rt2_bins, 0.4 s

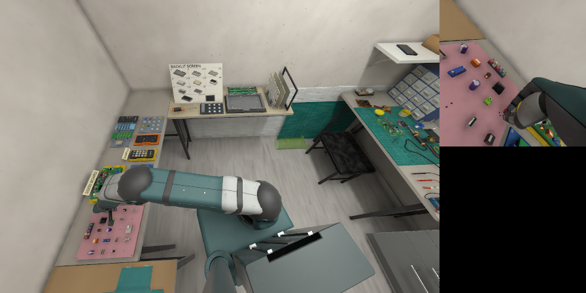R 322 644 849, 8 -3 -100, 28 96 0, 0, tips 15 37 124, 16 57 125, 6 44 68. Base. Camera 6 151 1683, 51 -18 -84, -32 -95 0

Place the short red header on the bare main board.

0 128 107 152 129 128 126 254 128 128 128 128 128 128 128 128 128 128 128 128
